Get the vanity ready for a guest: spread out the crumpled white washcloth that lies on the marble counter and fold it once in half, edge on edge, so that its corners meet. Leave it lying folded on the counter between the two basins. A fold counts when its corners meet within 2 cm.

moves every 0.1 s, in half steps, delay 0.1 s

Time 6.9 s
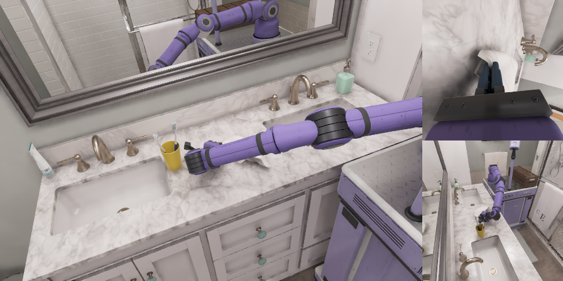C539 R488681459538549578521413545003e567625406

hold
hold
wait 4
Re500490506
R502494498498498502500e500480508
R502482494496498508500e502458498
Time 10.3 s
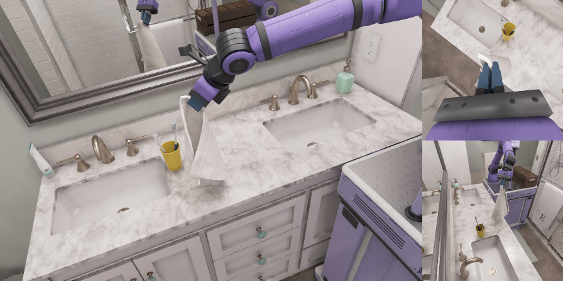C539 R476596409442576527543500590003e609542397

hold
hold
hold
hold
hold
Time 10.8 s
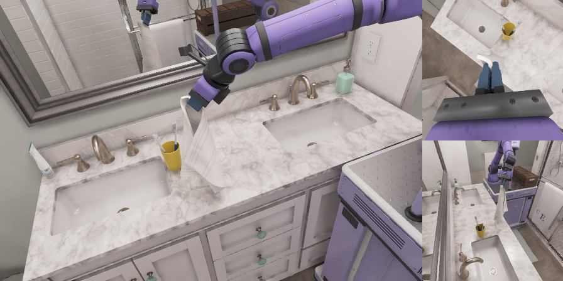C539 R476596409442576527543500590003e609542397

hold
hold
hold
hold
hold
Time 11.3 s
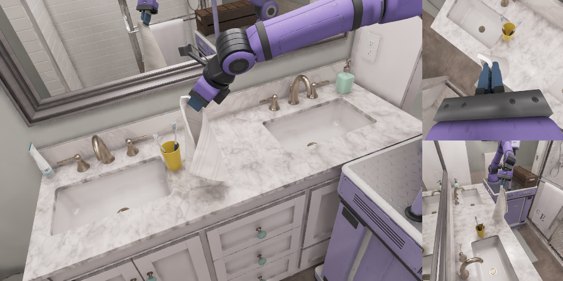C539 R476596409442576527543500590003e609542397

hold
hold
hold
hold
hold
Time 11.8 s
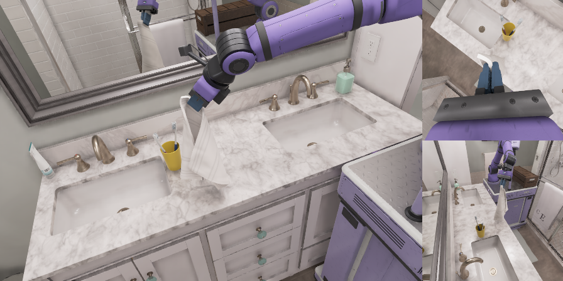C539 R476596409442576527543500590003e609542397

hold
hold
hold
hold
hold
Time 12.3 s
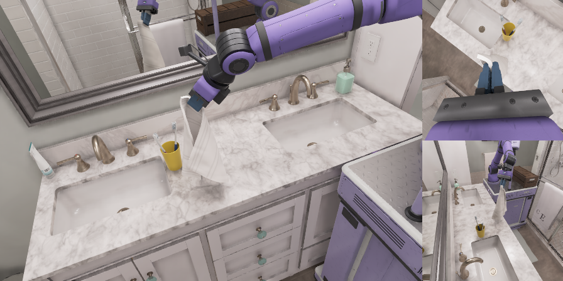C539 R476596409442576527543500590003e609542397

hold
hold
hold
hold
hold
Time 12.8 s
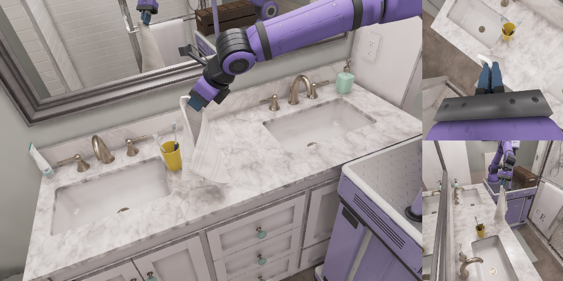C539 R476596409442576527543500590003e609542397

hold
hold
hold
hold
hold
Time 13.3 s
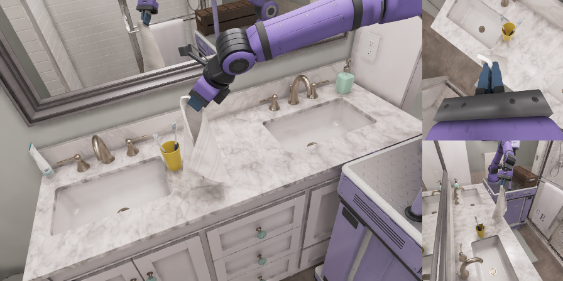C539 R476596409442576527543500590003e609542397

hold
hold
hold
hold
hold
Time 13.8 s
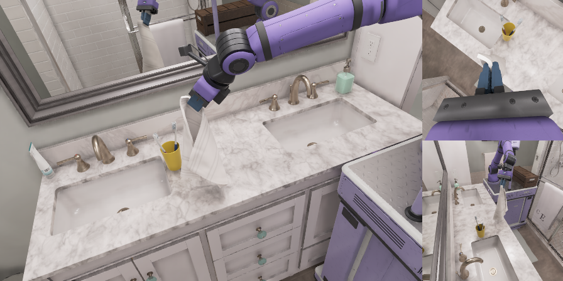C539 R476596409442576527543500590003e609542397

hold
hold
hold
hold
hold
